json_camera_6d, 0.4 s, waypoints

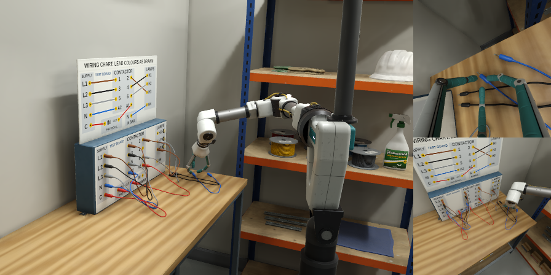R -62 161 1999, -22 66 72, 24 75 -61, 26, tips 0 -20 200, 17 10 199, -17 10 199. Base. Camera 1525, 5 -97 -24
{"arm": {"position": [-0.062, 0.161, 1.999], "rotation": [0.947, -0.040, 0.320, 0.239, 0.753, -0.613], "gripper": 0.026, "thumb": [0.000, -0.020, 0.200], "index": [0.017, 0.010, 0.199], "middle": [-0.017, 0.010, 0.199]}, "base": [0.000, 0.000, 0.000]}

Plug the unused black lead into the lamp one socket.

{"arm": {"position": [-0.063, 0.183, 2.011], "rotation": [0.955, -0.032, 0.296, 0.217, 0.753, -0.621], "gripper": 0.027, "thumb": [0.000, -0.020, 0.200], "index": [0.017, 0.010, 0.200], "middle": [-0.017, 0.010, 0.199]}, "base": [0.000, 0.000, 0.000]}
